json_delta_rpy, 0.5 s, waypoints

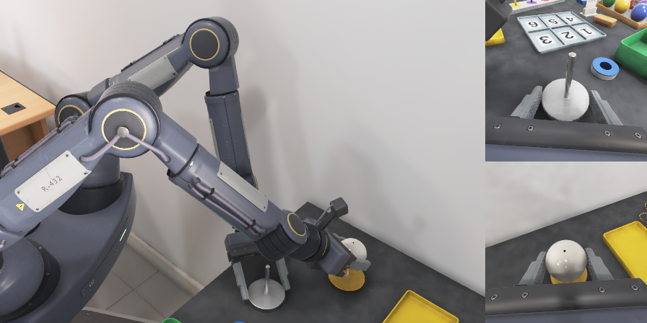R 671 79 78, 59 53 -61, 67 -74 0, 59. L 513 0 18, 43 -75 -50, -87 -50 0, 74. Base. Camera 603 -589 766, -18 79 -59, 97 23 0

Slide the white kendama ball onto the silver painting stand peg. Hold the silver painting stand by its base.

{"right": {"position": {"x": -1.2, "y": 0.0, "z": 36.9}, "rotation": {"roll": -0.1, "pitch": 0.0, "yaw": 0.6}, "grip": 0.45}, "left": {"position": {"x": 0.1, "y": 0.0, "z": 0.0}, "grip": 0.59}, "base": {"forward": 0.0, "left": 0.1, "turn_left": 0.0}}
